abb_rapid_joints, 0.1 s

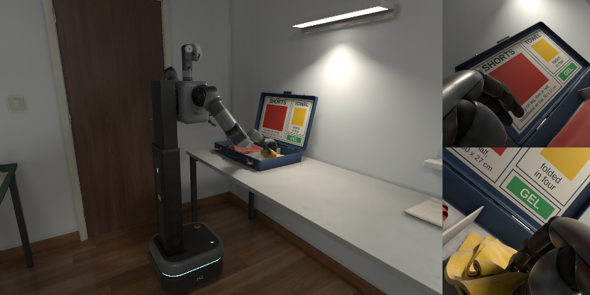R joints 5 54 -45 110 -20 -43 80, 554 -218 79, 36 1 -93, 93 1 36, 8, tips 11 33 123, 24 56 125, 6 60 127, -13 55 122. L joints -29 123 -26 132 81 50 -1, 439 310 215, 51 -40 -76, -60 47 -65, 40, tips 16 -18 124, 26 -75 125, 6 -75 125, -15 -76 121. Torso joints 730. Base. Camera -612 -1503 561, 50 83 -26, 86 -51 0
T_ROB_R: MoveAbsJ [5.2,53.6,-45.0,109.6,-19.6,-43.0,79.9], vmax, fine, tool0;
T_ROB_R: g_MoveTo 8.0;
T_ROB_R: Set_thumb [11.0,33.5,123.1];
T_ROB_R: Set_index [24.3,56.3,124.7];
T_ROB_R: Set_middle [5.6,59.7,126.7];
T_ROB_R: Set_ring [-13.3,54.8,121.6];
T_ROB_L: MoveAbsJ [-28.8,123.1,-25.7,131.7,80.7,49.9,-1.2], vmax, fine, tool0;
T_ROB_L: g_MoveTo 40.5;
T_ROB_L: Set_thumb [16.3,-18.2,123.6];
T_ROB_L: Set_index [26.1,-75.2,124.5];
T_ROB_L: Set_middle [5.6,-75.2,124.8];
T_ROB_L: Set_ring [-15.1,-75.5,121.2];
Set_torso [729.8];
Set_base [0.0,0.0,0.0];

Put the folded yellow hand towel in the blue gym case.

T_ROB_R: MoveAbsJ [4.1,53.2,-44.7,109.5,-21.5,-42.6,80.5], vmax, fine, tool0;
T_ROB_R: g_MoveTo 0.0;
T_ROB_R: Set_thumb [20.2,66.8,109.0];
T_ROB_R: Set_index [22.3,37.6,115.9];
T_ROB_R: Set_middle [5.6,44.7,119.6];
T_ROB_R: Set_ring [-13.2,48.9,119.1];
T_ROB_L: Set_thumb [16.4,-18.8,123.6];
T_ROB_L: Set_index [25.9,-75.2,124.5];
T_ROB_L: Set_middle [5.6,-74.8,124.7];
T_ROB_L: Set_ring [-14.9,-75.0,121.2];
